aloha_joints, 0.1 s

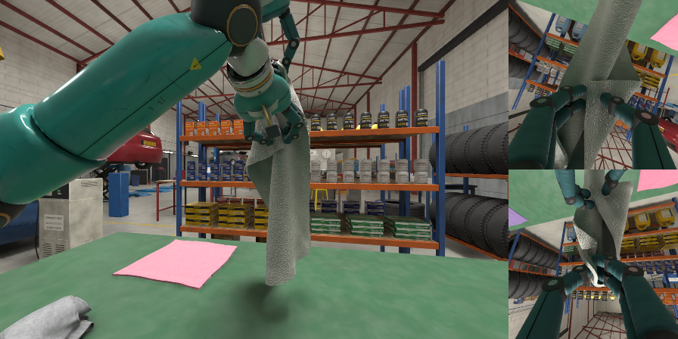R joints 128 19 -66 51 -121 101 157, 610 20 1318, 71 -26 -66, 30 95 -5, 0, tips 0 -6 146, 12 6 147, -12 5 148. L joints 74 29 -33 110 -162 89 158, 604 27 1173, 90 -19 -39, 7 95 -30, 20, tips 0 19 145, 12 -18 147, -12 -18 147. Torso joints 479. Base. Head 9 0. Camera 197 13 1106, 99 15 0, 15 -99 0
[1.289, 0.508, -0.580, 1.912, -2.819, 1.560, 2.758, 0.16, 0.000, 0.019, 0.145, 0.012, -0.018, 0.147, -0.012, -0.018, 0.147, 2.232, 0.336, -1.150, 0.888, -2.110, 1.759, 2.740, 0.00, 0.000, -0.006, 0.146, 0.012, 0.006, 0.147, -0.012, 0.005, 0.148, 0.479, 0.000, 0.000, 0.000, 0.150, 0.001]

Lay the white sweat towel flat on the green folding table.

[1.290, 0.510, -0.577, 1.904, -2.816, 1.554, 2.754, 0.09, 0.000, 0.014, 0.145, 0.012, -0.013, 0.147, -0.012, -0.013, 0.147, 2.232, 0.337, -1.150, 0.888, -2.110, 1.759, 2.741, 0.00, 0.000, 0.019, 0.131, 0.012, -0.013, 0.137, -0.012, -0.015, 0.137, 0.479, 0.000, 0.000, 0.000, 0.152, 0.001]
